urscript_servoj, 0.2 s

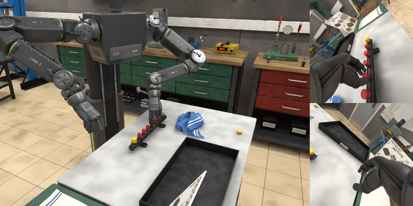R joints 2 99 -34 125 50 -27 43, 402 -363 176, 0 0 -100, 97 25 -1, 31, tips 13 18 105, 20 61 105, 5 61 106, -8 34 55, -18 33 50. L joints 53 31 -105 124 9 -66 70, 325 -14 67, 0 0 -100, -76 65 0, 14, tips 13 -25 105, 21 -51 105, 5 -51 106, -8 -35 48, -18 -35 43. Torso joints 817. Base. Camera 1074 -710 603, -66 63 -40, 69 73 1
servoj([0.0291, 1.7359, -0.5906, 2.1844, 0.8646, -0.4631, 0.7562]) # right
rq_move(158) # right
set_thumb([0.013, 0.018, 0.105]) # right
set_index([0.020, 0.061, 0.105]) # right
set_middle([0.005, 0.061, 0.106]) # right
set_ring([-0.008, 0.034, 0.055]) # right
set_little([-0.018, 0.033, 0.050]) # right
servoj([0.9233, 0.5436, -1.8290, 2.1572, 0.1603, -1.1483, 1.2202]) # left
rq_move(212) # left
set_thumb([0.013, -0.025, 0.105]) # left
set_index([0.021, -0.051, 0.105]) # left
set_middle([0.005, -0.051, 0.106]) # left
set_ring([-0.008, -0.035, 0.048]) # left
set_little([-0.018, -0.035, 0.043]) # left
set_torso([0.817])
set_base([0.000, 0.000, 0.0000])

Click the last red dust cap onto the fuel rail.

servoj([0.0285, 1.7344, -0.5900, 2.1834, 0.8648, -0.4636, 0.7549]) # right
servoj([0.9612, 0.5691, -1.8044, 2.2148, 0.2146, -1.1803, 1.2051]) # left
rq_move(202) # left
set_thumb([0.013, -0.023, 0.105]) # left
set_index([0.021, -0.054, 0.105]) # left
set_middle([0.005, -0.054, 0.106]) # left
set_ring([-0.008, -0.036, 0.047]) # left
set_base([0.000, 0.000, -0.0002])
